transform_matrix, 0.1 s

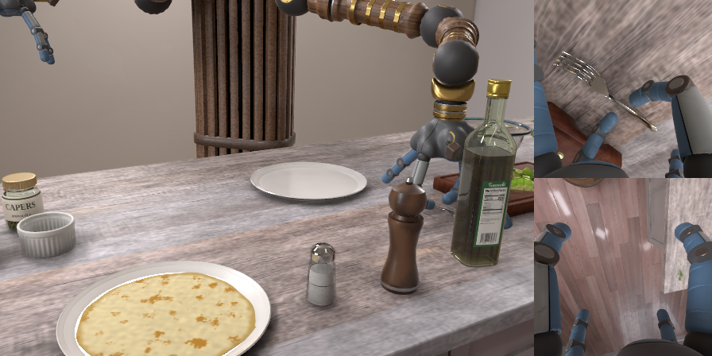R 560 -375 266, 11 8 -99, 98 -15 10, 195, tips 0 -110 179, 109 0 179, 0 109 179, -109 0 179. L 617 699 15, 0 0 -100, 77 -64 0, 32, tips 0 26 163, 145 0 158, 0 -25 163, -145 0 158. Camera 1629 670 383, -90 -30 -31, -32 95 1
right matrix: 0.136 0.985 0.108 0.560 0.986 -0.145 0.082 -0.375 0.097 0.095 -0.991 0.266; gripper: 0.195; thumb: 0.000 -0.110 0.179; index: 0.109 0.000 0.179; middle: 0.000 0.109 0.179; ring: -0.109 0.000 0.179
left matrix: 0.636 0.771 -0.003 0.617 0.771 -0.636 0.000 0.699 -0.002 -0.003 -1.000 0.015; gripper: 0.032; thumb: 0.000 0.026 0.163; index: 0.145 0.000 0.158; middle: 0.000 -0.025 0.163; ring: -0.145 0.000 0.158

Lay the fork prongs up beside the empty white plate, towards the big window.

right matrix: 0.136 0.985 0.109 0.560 0.986 -0.145 0.083 -0.375 0.098 0.096 -0.991 0.266
left matrix: 0.636 0.772 -0.003 0.618 0.772 -0.636 0.001 0.699 -0.001 -0.003 -1.000 0.009; index: 0.146 0.000 0.158; ring: -0.146 0.000 0.158
